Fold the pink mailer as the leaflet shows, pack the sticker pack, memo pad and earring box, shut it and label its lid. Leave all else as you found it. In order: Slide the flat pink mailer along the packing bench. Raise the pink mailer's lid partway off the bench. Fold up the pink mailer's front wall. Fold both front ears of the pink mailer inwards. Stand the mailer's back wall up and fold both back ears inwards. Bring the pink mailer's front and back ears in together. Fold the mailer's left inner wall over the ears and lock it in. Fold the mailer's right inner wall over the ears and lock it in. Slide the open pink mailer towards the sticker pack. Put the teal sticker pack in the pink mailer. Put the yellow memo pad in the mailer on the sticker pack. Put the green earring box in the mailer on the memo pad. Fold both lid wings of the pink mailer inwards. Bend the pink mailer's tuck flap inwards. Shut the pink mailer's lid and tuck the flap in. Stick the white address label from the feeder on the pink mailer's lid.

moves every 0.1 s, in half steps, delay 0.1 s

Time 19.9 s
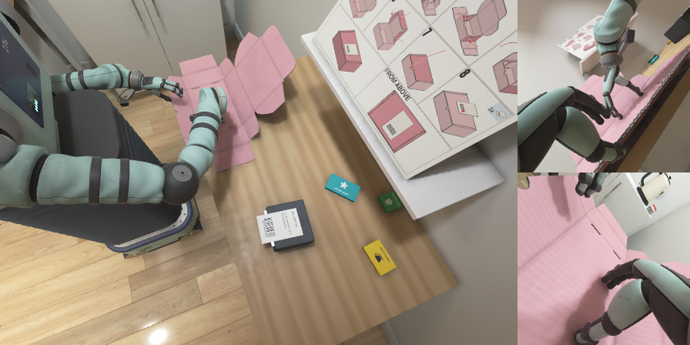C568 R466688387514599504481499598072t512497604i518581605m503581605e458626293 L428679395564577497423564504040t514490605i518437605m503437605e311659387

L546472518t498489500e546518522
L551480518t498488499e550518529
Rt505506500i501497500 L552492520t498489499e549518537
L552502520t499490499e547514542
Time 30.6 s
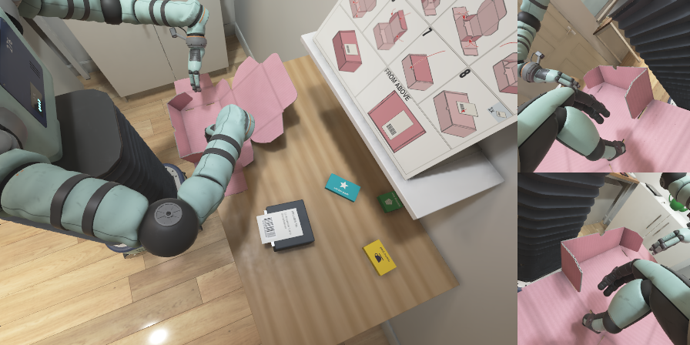C568 R471671338497598479437515576039t513514604i518565605m504565605e465601266 L450672403498598482499518598039t513486605i518435606m504435605e382636445

R566518480539464493500 L555522558488540448500
R567520477557466488500 L552524557491538444500
R568522476568466485500 L547522551494532450500
R569520478570466484500 L537516540494524461500
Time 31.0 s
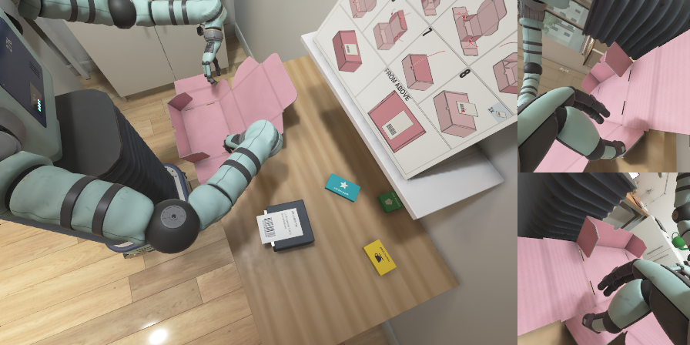C568 R486676335504600507418499558038t513514604i518565605m504565605e463610266 L463678416525591467537522590039t513486605i518435606m504435605e393633438

R560518482560472487500e482566537 L521510525497516475500
R545516487548478490500e488554559 L509502514500508487500
R521510492528488493500e495528545 L501498506
hold
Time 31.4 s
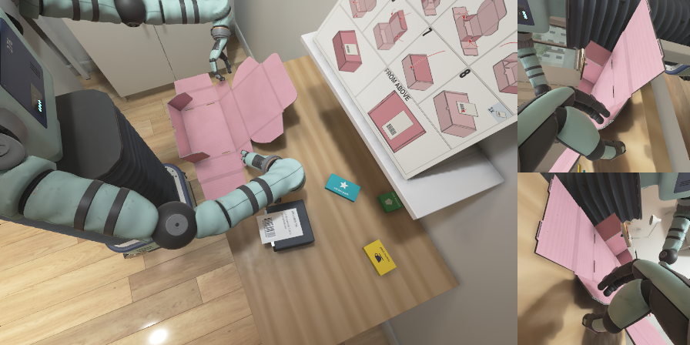C568 R500680332505585553407484535038t513514604i518565605m504565605e459623272 L470681422539583459552517584039t513486605i518435606m504435605e402627433

L495494498502500499500
hold
hold
hold
